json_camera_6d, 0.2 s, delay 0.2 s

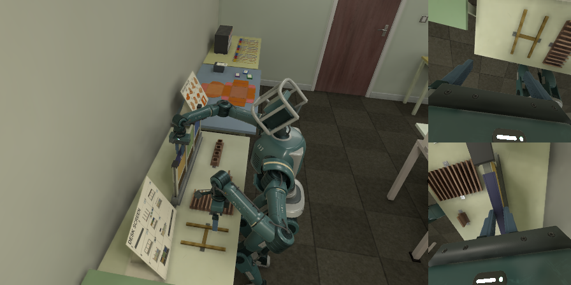R -193 55 1716, -5 81 58, -99 -14 10, 18. L 13 312 1265, -5 81 58, 16 -57 81, 110. Base. Camera 1342, 5 -81 -58
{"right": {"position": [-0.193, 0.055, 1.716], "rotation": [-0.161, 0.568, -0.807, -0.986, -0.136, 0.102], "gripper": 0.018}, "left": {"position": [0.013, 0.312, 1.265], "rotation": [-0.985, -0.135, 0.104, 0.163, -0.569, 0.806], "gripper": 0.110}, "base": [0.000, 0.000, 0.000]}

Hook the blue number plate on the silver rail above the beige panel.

{"right": {"position": [-0.193, 0.056, 1.717], "rotation": [-0.162, 0.567, -0.807, -0.985, -0.136, 0.102], "gripper": 0.032}, "left": {"position": [0.013, 0.312, 1.265], "rotation": [-0.985, -0.135, 0.104, 0.163, -0.569, 0.806], "gripper": 0.110}, "base": [0.000, 0.000, 0.000]}
